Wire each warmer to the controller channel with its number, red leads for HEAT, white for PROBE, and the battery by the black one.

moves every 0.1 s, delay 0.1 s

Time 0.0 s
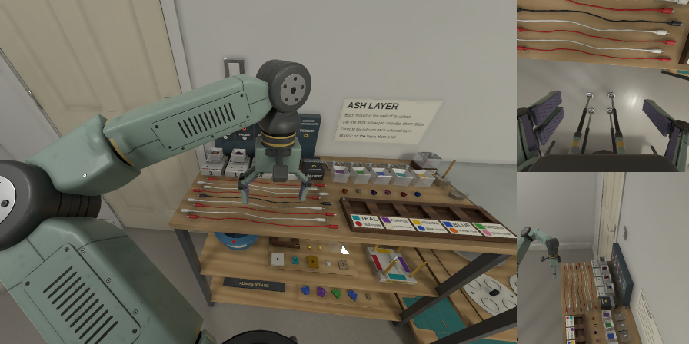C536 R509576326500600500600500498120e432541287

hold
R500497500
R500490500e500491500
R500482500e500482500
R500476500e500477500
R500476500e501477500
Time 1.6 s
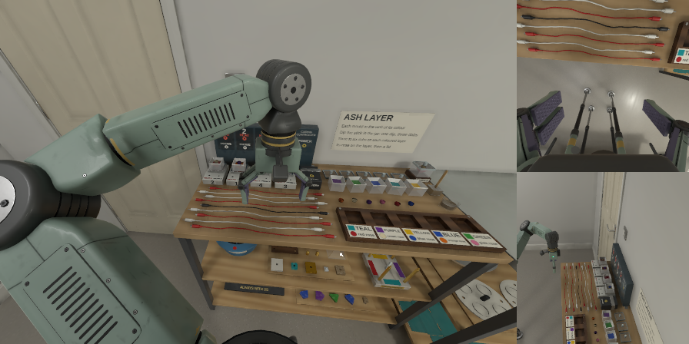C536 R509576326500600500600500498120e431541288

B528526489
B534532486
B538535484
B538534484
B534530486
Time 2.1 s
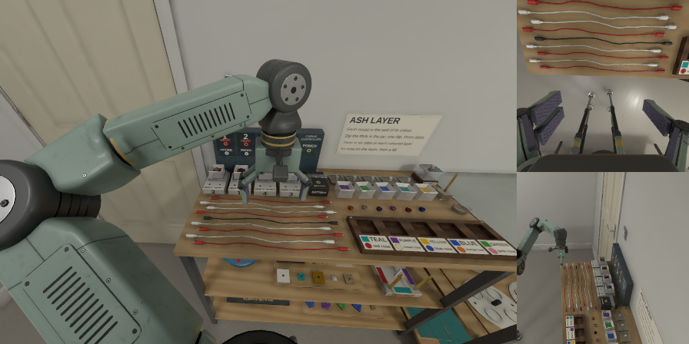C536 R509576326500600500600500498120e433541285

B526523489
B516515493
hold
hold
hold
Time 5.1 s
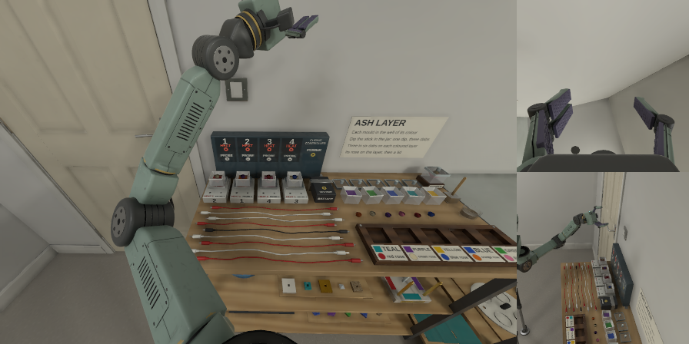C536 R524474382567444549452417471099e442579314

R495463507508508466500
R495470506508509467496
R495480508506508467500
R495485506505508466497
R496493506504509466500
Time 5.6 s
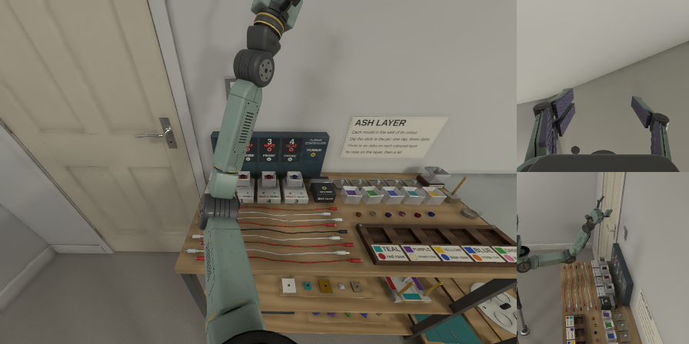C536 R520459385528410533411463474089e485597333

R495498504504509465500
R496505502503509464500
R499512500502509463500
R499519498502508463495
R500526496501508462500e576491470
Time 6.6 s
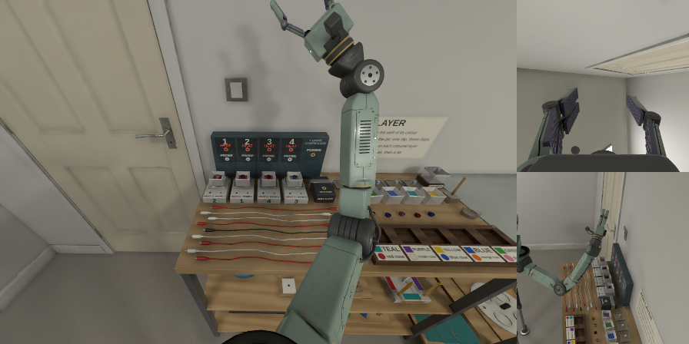C536 R519482382428441536437577498079e560594311

R510552490494507465500e536484465
R511555489493505466496e530483468
R511555489492505467500e525483470
R511555488492504468497e522482471
R512556486491503468500e520480471
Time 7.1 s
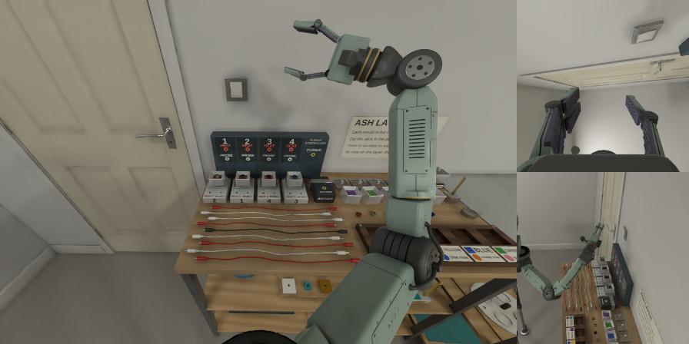C536 R524511377413496549491599491073e576587294

R513556486490503469500
R514557485489502468500
R514558483489501469495
R514556483488501469500e509482480
R514555482487500470496e508480480
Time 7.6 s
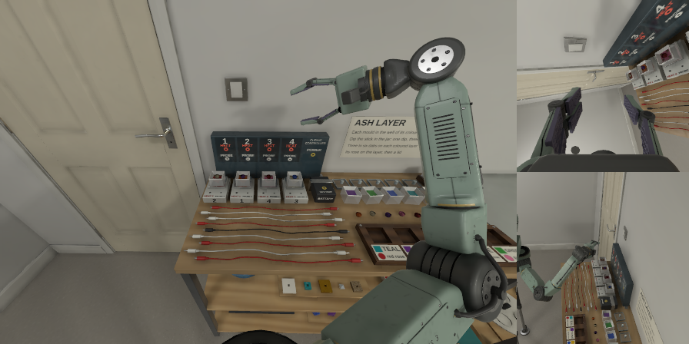C536 R531541369428551548543586473068e582579282

R513555481487498470500e506480483
R513556480487497470500
R511555479486496470500e503480486
R510554478486494471496e502466480
R509553478486492472500e500461479
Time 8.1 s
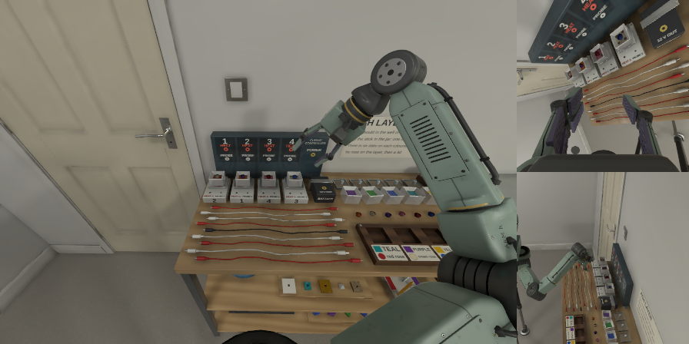C536 R537570358465589527581544461063e585568273

R507551478486491474497e497465485
R505546479488490477500e494466490
R504537482490491482500e494475495
R503526486492493487500e496487500
R501515492495495493500e498496502
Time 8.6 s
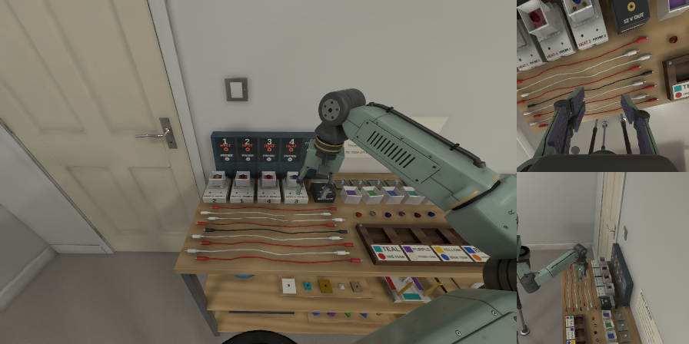C536 R540592348498600505595503470060e583554268

R500507496
hold
hold
hold
R504501502500509500460
R509502503500518500460
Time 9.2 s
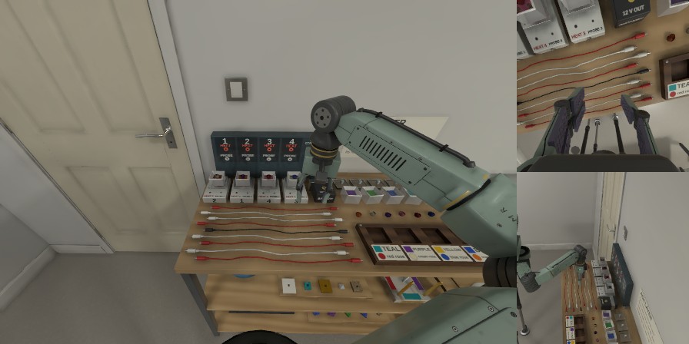C536 R540593347500600503596501471060e583554268

R518505506500526500460
R525508508500531500464e500496495
R531511509500534500500e500496495
R532512509500534500500e500497496
R533515510500534500500e500499498
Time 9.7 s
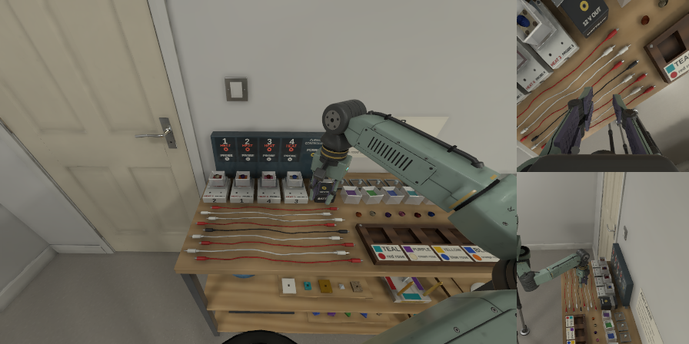C536 R554598351502600502563500423019e583552266

R534517511500533499500
R535520510500533499500
R534523510501532499500
R530527509501528499500e502508502
R524528507500523499500e502508503
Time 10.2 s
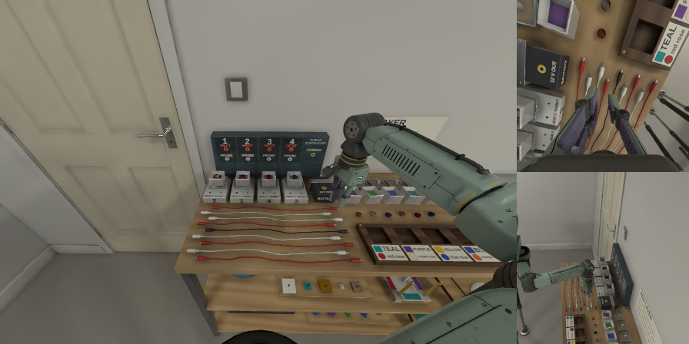C536 R570608356503600500515500401017e584555267

R515525505500514499500e502509503
R507521503e502508501
R502513501e502506499
hold
hold
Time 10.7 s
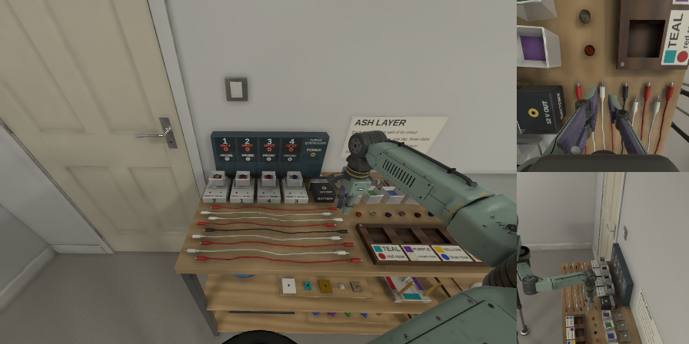C536 R576618358504600500498500400017e584559268

hold
R495506500
R490512500
R487519500
R489523500
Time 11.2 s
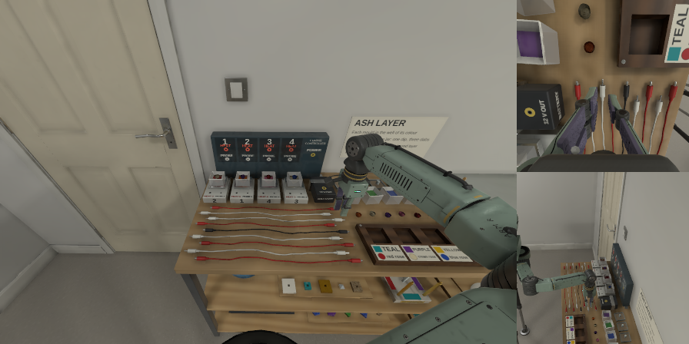C536 R573622358504600500498500400018e585561269

R493523500
R497519501e501507501
R500513500e501504499
R500509500e501503498
R500507499500500501483
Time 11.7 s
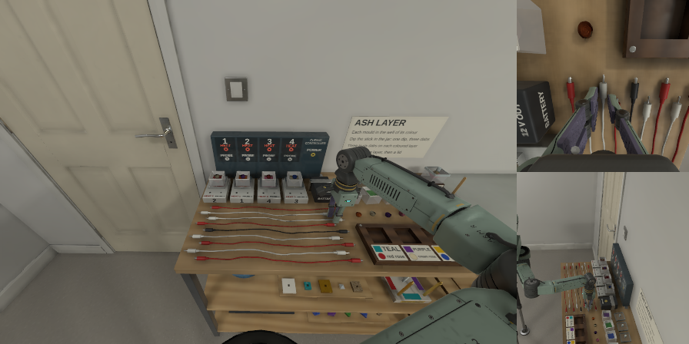C536 R571631358504600500498500400017e586565269

hold
R500502500500500500500
hold
R500501499
hold
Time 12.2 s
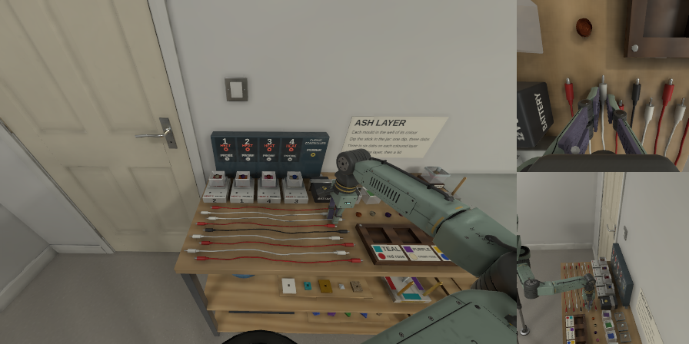C536 R571632358503600501498501400011e586565269

hold
hold
R499486500
R498469501
R493453506500496500500e493478506
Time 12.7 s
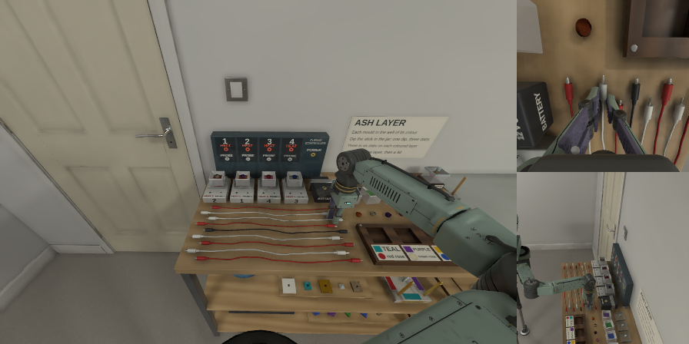C536 R570628358503600500498500400010e585562269

R487446510500492500500e490474510
R480446515500485500500e487475516
R475451518500479500500e486481521
R472459522500475500500e485486525
R469465525501472500500e484490528
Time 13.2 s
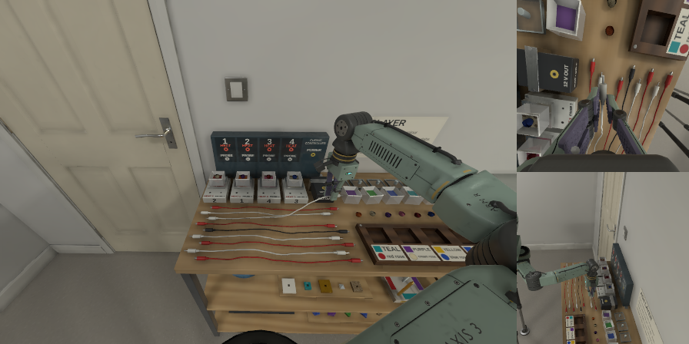C536 R561602365503600501523501403010e579552278

R466472526501470500500e482493530
R465477527501469500500e481495531
R464482528501469499500e480498531
R464487529502469499500e478498532
R462492530502468499500
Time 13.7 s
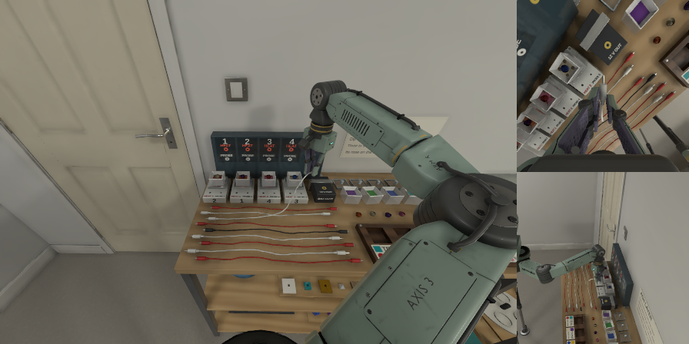C536 R543589379502600504571502429010e568549295

R463496531502469499500
R463501531502469499500
R463507532502469499500
R464515533502471498500e472509528
R465522533503474498500e472511528
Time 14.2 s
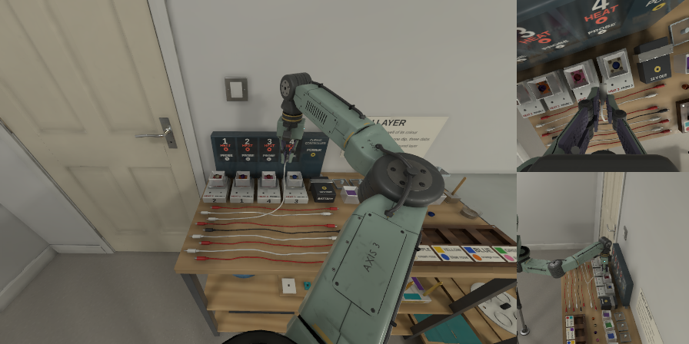C536 R523589396500600507598501479010e553553312

R472529529502484499500e478515521
R481534524502493500500e484517517
R490531517
R496523509
R499512504
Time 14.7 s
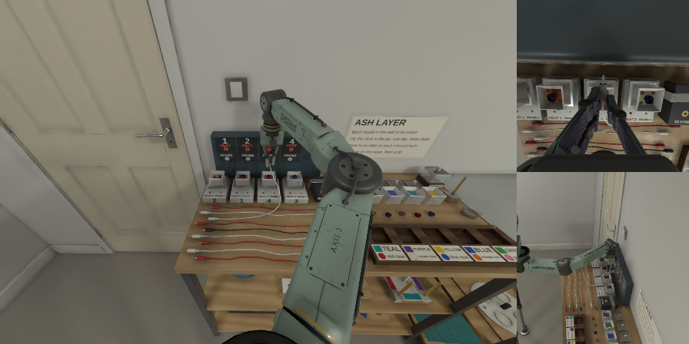C536 R512604408500600510600500500010e545560320

R500505501
hold
hold
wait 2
R501500502
R501500504
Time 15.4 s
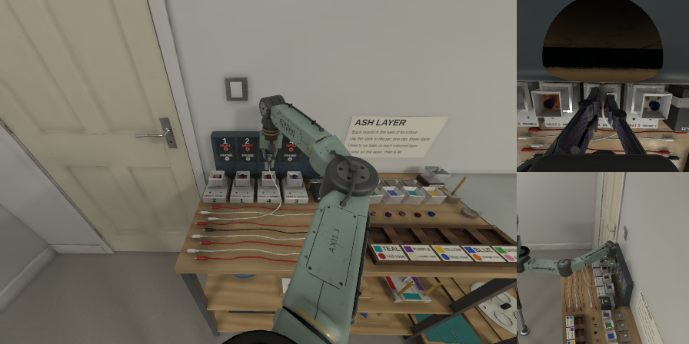C536 R512606409500600510600500500010e545561320

R500500505
R500500504
R500500504
R500500505
R500499507
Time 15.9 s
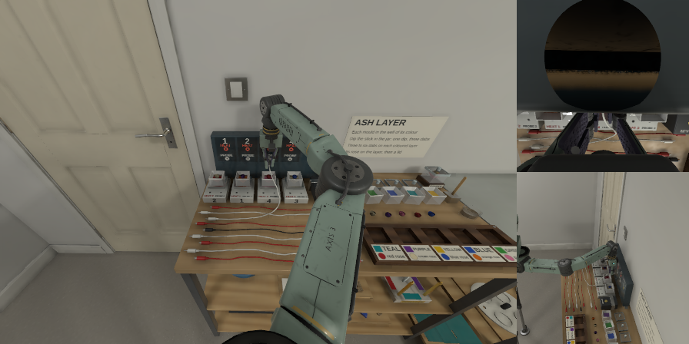C536 R512606411500600510600500499010e543561322

R500499509
R500498510
R501498510
R501499510
R501500508
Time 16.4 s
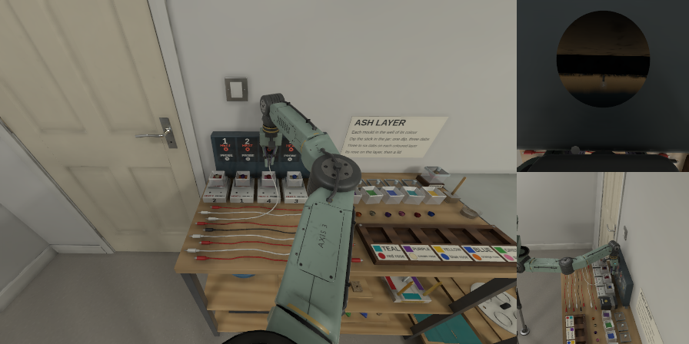C536 R512605414500600508600500500011e538562325

hold
hold
R501500503
R501500501
R501500499
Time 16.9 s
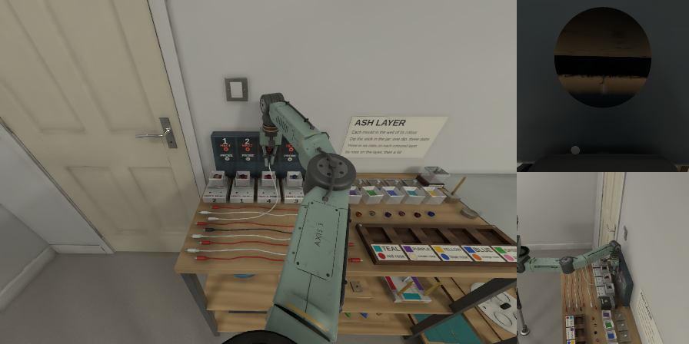C536 R512605415500600508600500500010e538562325

R500500498
hold
hold
R501500498500500500510
hold
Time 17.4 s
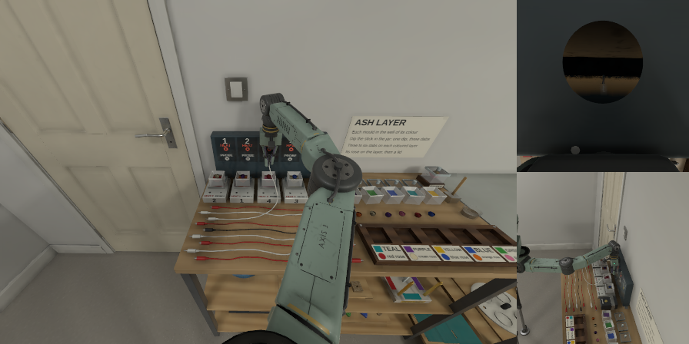C536 R512605414500599510600500500010e540562324

hold
R500500500
hold
hold
hold
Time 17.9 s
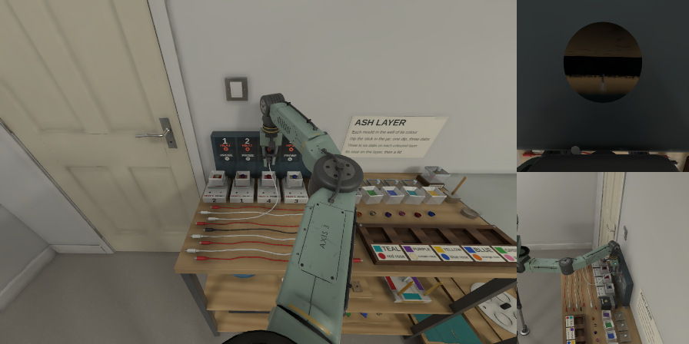C536 R512605414500599510600500500021e540562324

R500485497500500500497
R499470494e497482497
R498456486e501474492
R496452476e507473488
R492457466499498500500e514477483
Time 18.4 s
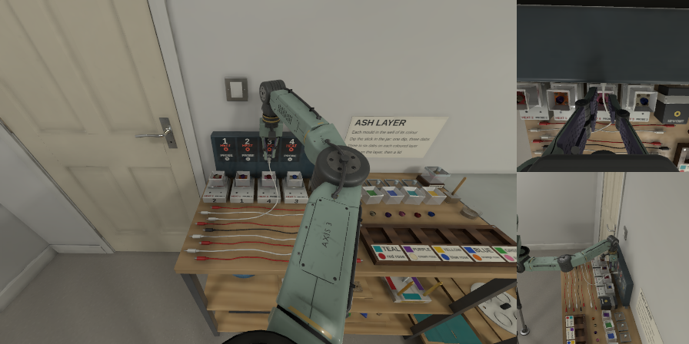C536 R512590408500599510600500500018e541553320

R487463459499495500500e519480480
R481475456498487499500e519486481
R477485455498479499500e516491486
R472495457497473499500e513497489
R470501462497471499500e508501494
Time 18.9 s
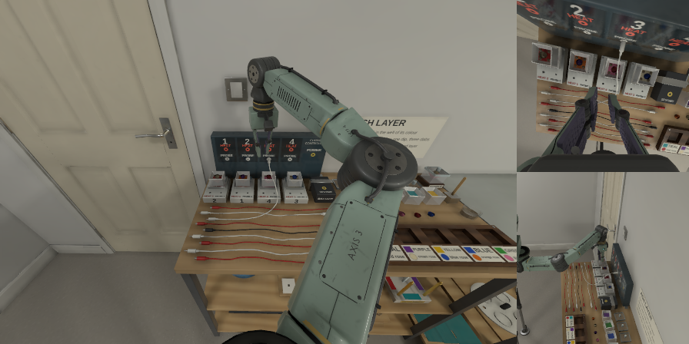C536 R499578384499600508595498532018e551546311

R467506465497470499500
R466510468498470499500
R464514471498469499500
R463517475498470499500e494510510
R462520477498470500500e491511512
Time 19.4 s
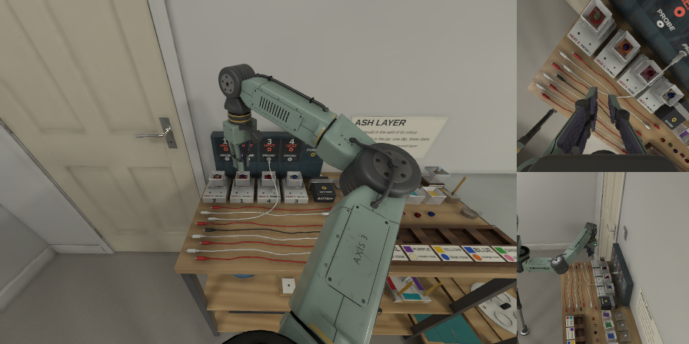C536 R483583370499600505568497573018e551550313

R461523479498470500500e488513514
R462527482499471500500e486517516
R463531486499472500500e486519516
R465537488499473500500e484522517
R468541490499476500500e485525516
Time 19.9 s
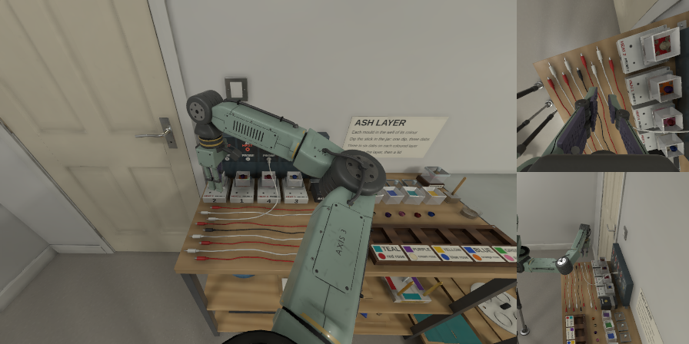C536 R462601360498600502517499598018e544559321

R475543493499481501500e489523512
R484540496499487501500
R492532498
R496523499
R499513500500500501500
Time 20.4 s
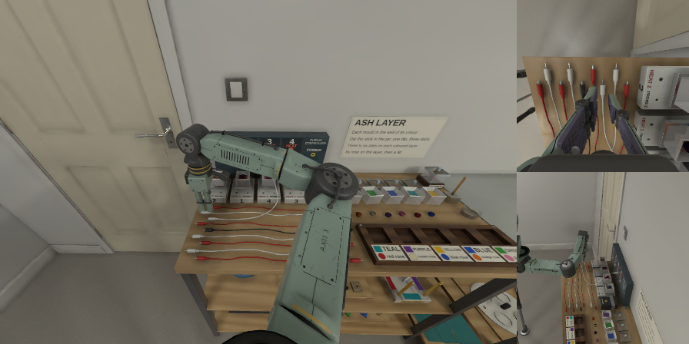C536 R455617359497600500502500600018e540569325

hold
R500500500500500500500
hold
R501500500
R506505500
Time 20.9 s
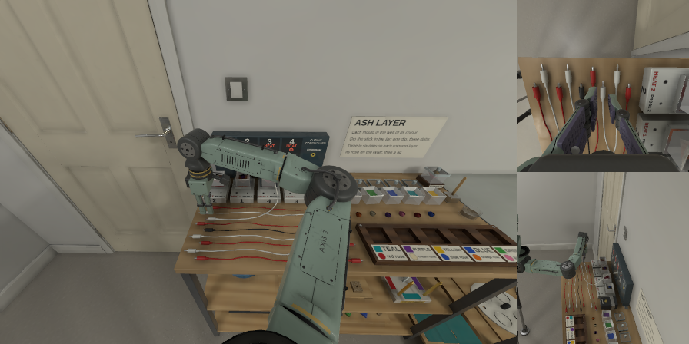C536 R456618359497600500502500600018e540570325

R510512500
R512519500
R511522500e511509495
R508522499
R504519500
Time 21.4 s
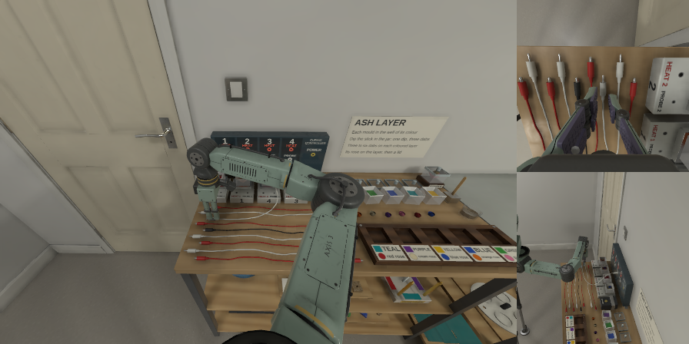C536 R461628358497600500502500600018e545575323

R501514500
R500510500
R500505500
hold
hold
